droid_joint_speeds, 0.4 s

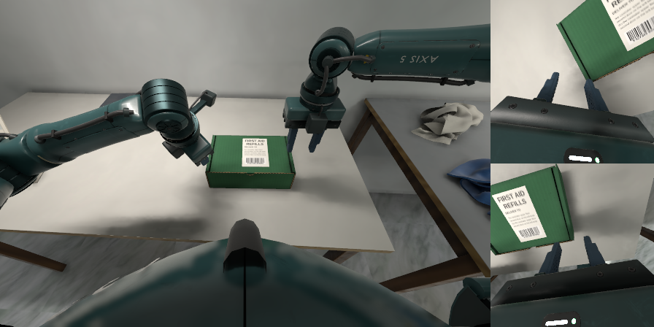R joints 109 37 -106 106 -77 81 -115, 441 -138 153, 1 1 -100, 0 -100 -1, 44. L joints 71 37 -70 124 56 -103 30, 441 123 131, 43 3 -90, -65 -68 -34, 50. Torso joints 325. Base. Head 0 49. Camera 107 0 470, 66 0 -75, 0 -100 0

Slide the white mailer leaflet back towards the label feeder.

[0.00, 0.00, 0.00, 0.00, 0.00, 0.00, 0.00, 0.60, 0.43, 0.12, -0.14, -0.32, 0.99, 0.00, 1.02, 0.49, 0.002, 0.000, 0.000, 0.000, 0.00, 0.00]
